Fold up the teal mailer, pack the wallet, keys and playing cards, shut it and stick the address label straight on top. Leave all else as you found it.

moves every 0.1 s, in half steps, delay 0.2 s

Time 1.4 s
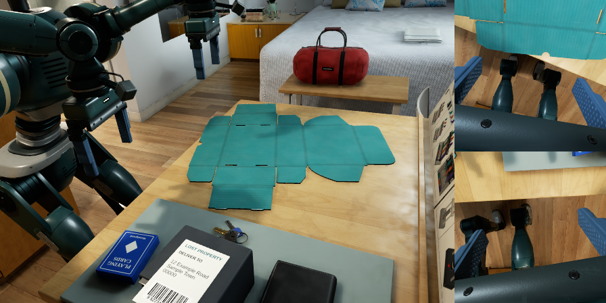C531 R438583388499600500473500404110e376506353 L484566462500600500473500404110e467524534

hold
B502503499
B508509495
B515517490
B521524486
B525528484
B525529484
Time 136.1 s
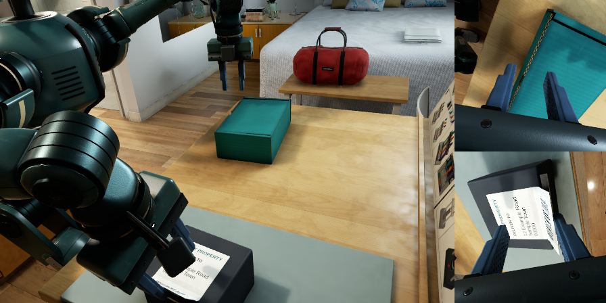C531 R476587322518594529451534419049e392537316 L499583469500600500598500482035e469521537

R494502493500500500481
R494502493
R494502493500500500481
R495502491
R497502492
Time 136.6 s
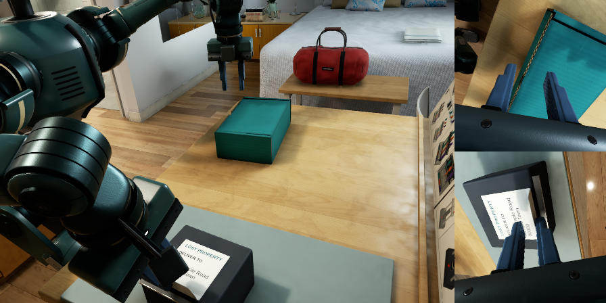C531 R475587320518594529451534419014e391538316 L499583469500600500598500481035e469521537

R499502497
hold
hold
hold
R498482495
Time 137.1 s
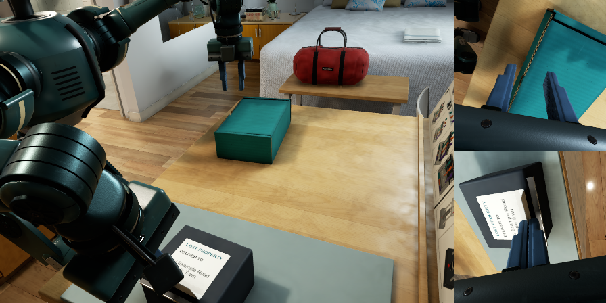C531 R474588319518594529452534419000e391538316 L499583469500600500598500482035e469521537

R496464494
R496456494
R500456500
R501456503
R502456505
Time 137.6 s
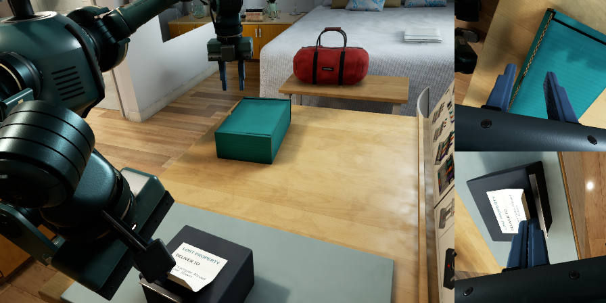C531 R474582318518594529451534420000e390537316 L499582469500600500598500481035e469521537

R502458505
R502458505
R502458505
R503460504
R503474504
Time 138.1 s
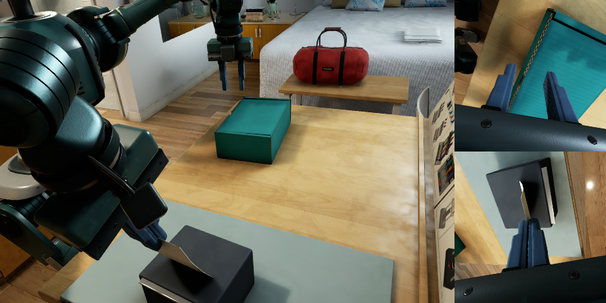C531 R474570319518594529452534419000e392534317 L499583469500600500598500482035e469521537

hold
hold
hold
hold
hold
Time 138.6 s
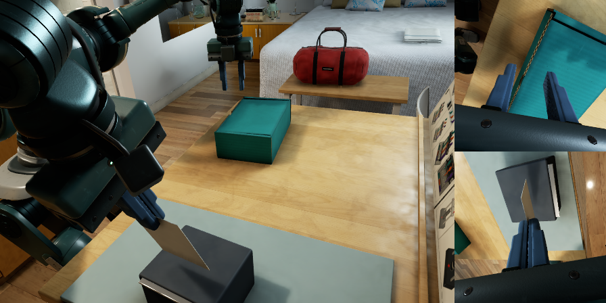C531 R475564319518594529451534419000e394532318 L499583469500600500598500481035e469521537

B499504500
B498511500
B497519501
B497525501
B496530501
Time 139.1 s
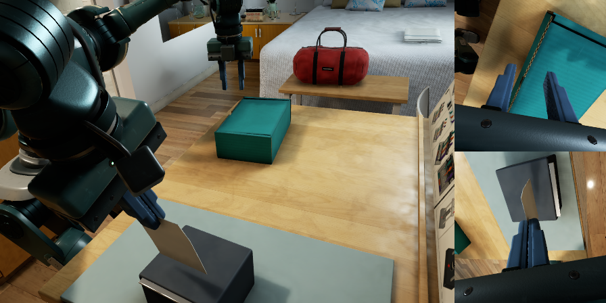C531 R475565321518594529451534420000e394532320 L499582470500600500598500481035e469521539

B495532501
B495532501
B495530501
B496527501
B497522501
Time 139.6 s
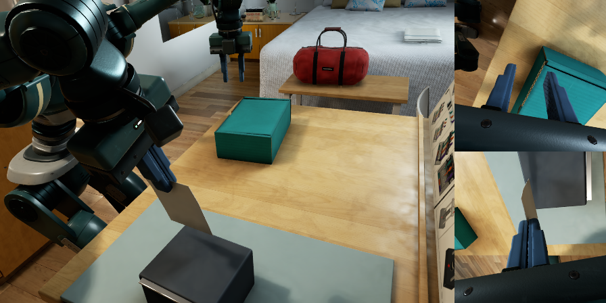C531 R476565336518594529452534419000e395532336 L499583485500600500598500482035e469521555

B498515501
hold
hold
hold
hold
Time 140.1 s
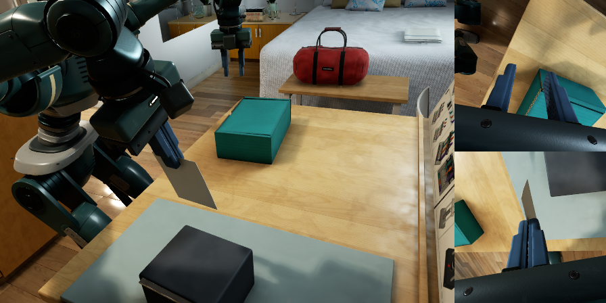C531 R477564349517594529452534419000e396532346 L500583498500600500598500482035e469521566

hold
hold
hold
R510506540504514495500
R520510583508528493500
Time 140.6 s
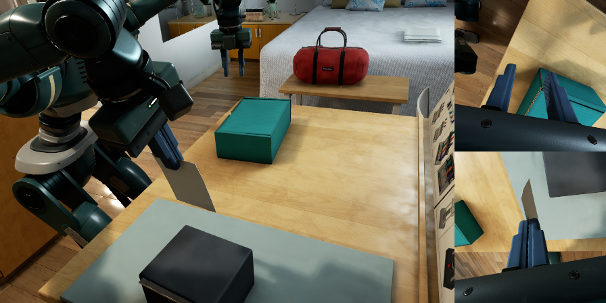C531 R477564348518594529452534419000e396532346 L500583497500600500598500482035e469521565

R524510598511532492500
R524510598511532490500
R524512598512534488500
R524510598512534488500e497496501
R529506598513534486500e505490503
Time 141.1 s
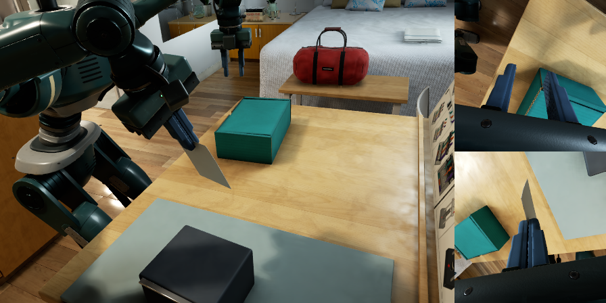C531 R482567367530591530438542434000e393535345 L500583498500600500598500482035e469521565

R531502599511534485500e514486504
R529502598510534483500e523484507
R530504596510536483500e532476511 L506500496
R530504596509536480500 L530500479500506500500
R531506594508536477500 L557500459500510500497
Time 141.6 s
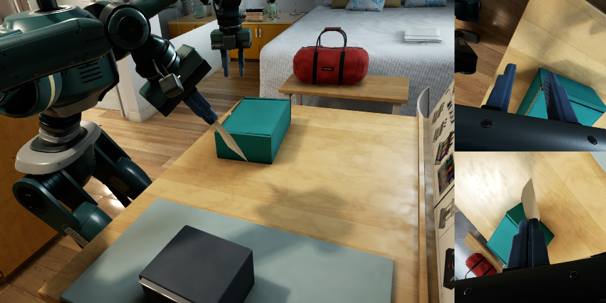C531 R489569393550583525427556461000e395532346 L500583497500600500598500482035e469521565

R531508594507538477500 L571500449500512500500
R529510593506538474500 L573498448501512498500
R527508592505538471500 L572498450499512497500
R528508591505538471500e619474585 L573498448499512497496
R524510589503540470500e626480613 L573498448501512498500
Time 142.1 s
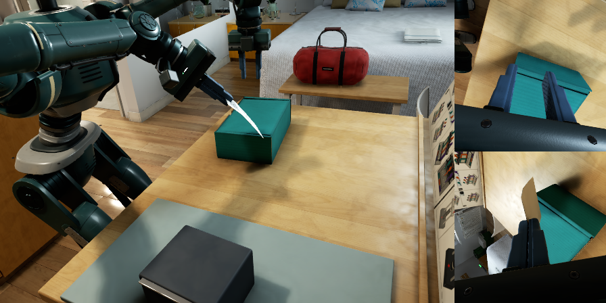C531 R497571418571569508431572489000e414523354 L514582487499600500597501474032e476523551

R522510588498542468500e626492640 L567498452501512498500
R518510588496542467500e615508659 L541500471499508497500
R516510583498540468500
R507506554499524479500
R500502518499508493500 L500498500
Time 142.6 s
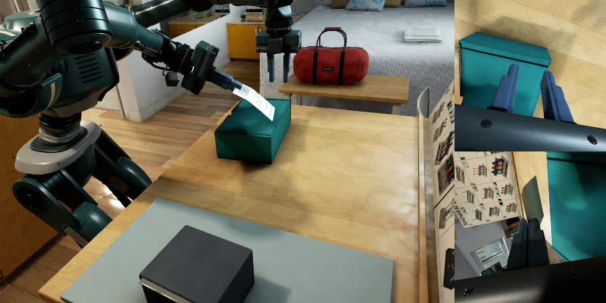C531 R504574442586546477455589510000e446519386 L531582475499600500594501465028e479528529

R499500497
hold
R500504500
R500514500
R499524502500502500500
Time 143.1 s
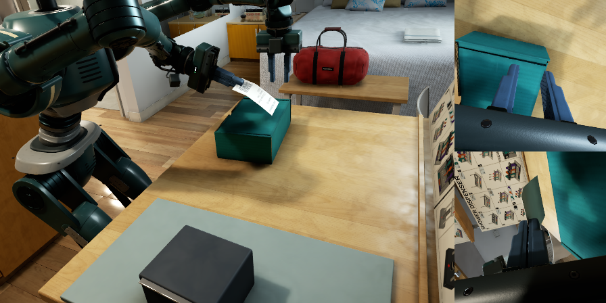C531 R505574449587538467465593514000e453522399 L531582475500600500594500465028e479528530

R500528504
R498528504 L498500495
R494528504498502499500e506502520 L485502466
R488526506499502497500e504490533 L470502433
R487524505498500495500e505496527 L462502418500502500500
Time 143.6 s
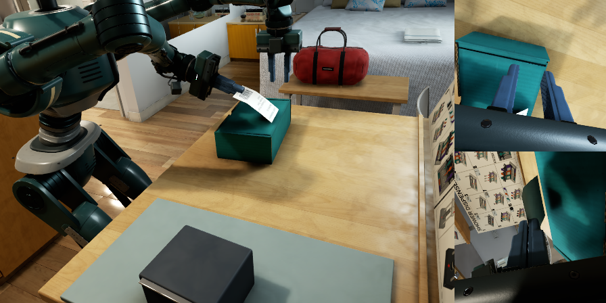C531 R505580450586538467465593514000e455526401 L531582475500600500594500465028e479528529

R487524505e507508523 L460502417
R489526504497500496500e506504529 L460506417
R491528505498500495500e505498536 L462512422
R492528503499500493500e506506529 L471536440
R495526502498500495500 L483556461500502500500
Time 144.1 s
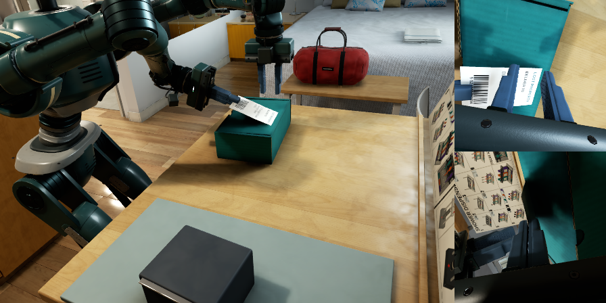C531 R502586451587534466468594513000e456525409 L522583457500600500593500464028e477529515

R497516501497500496500 L492550480
L498530495
R500500500 L499522502
L500520500
L500512500
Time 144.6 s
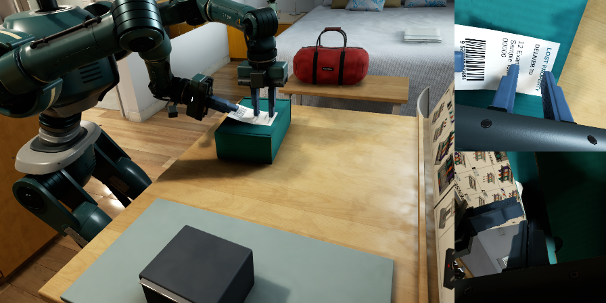C531 R500592452589529465473596511000e457527414 L517593445500600501593500463028e476534508

hold
hold
R500498500500500500510
hold
hold
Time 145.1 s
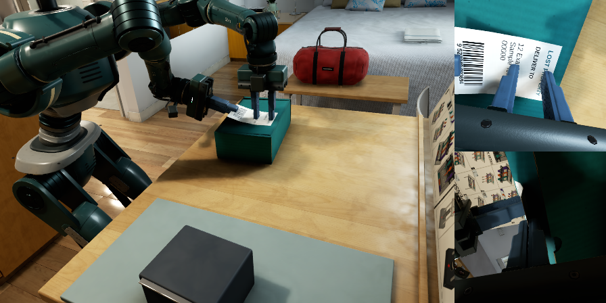C531 R500592452589530465472596511000e457527414 L517595445500600500593500463028e477535508

hold
hold
hold
R491500505e499494511
R478502509e497486530
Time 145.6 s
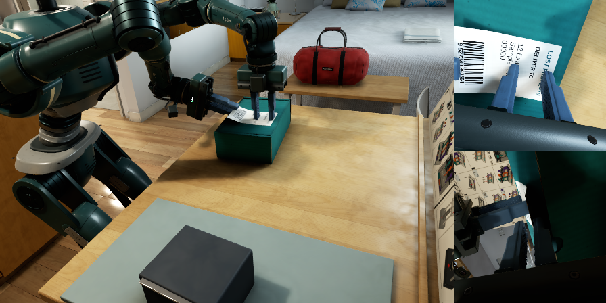C531 R500592452589529465473596511010e457527414 L517595445500600500593500463028e477535508

R465502512e497486534
R463500513e499496526
R466492511504500506500e497494507 L500496500
R475476506508500517500 L497478501
R481460502510502525500 L481466507
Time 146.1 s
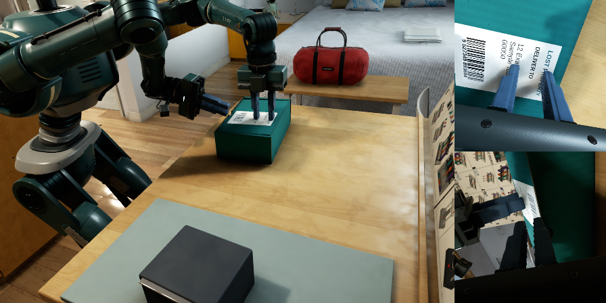C531 R494592454589529465473596511010e457525419 L517595445501600500593500463028e477535508

R481456502511500528500 L458470518
R485466504508498521500 L444486524
R493484501504500511500 L442502524e504472548
L454516518
L477526511
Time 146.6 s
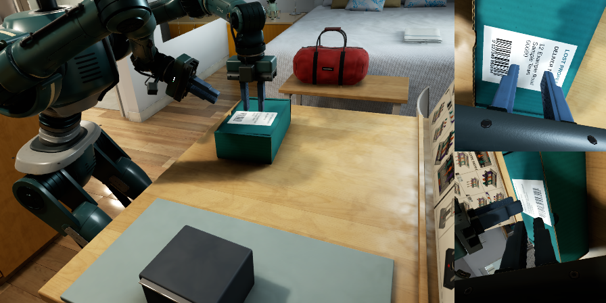C531 R488583455581549469455587518010e453517409 L509589448501600500593499463028e478529516

R502500501 L492528503
L498526499
L500518500
hold
hold
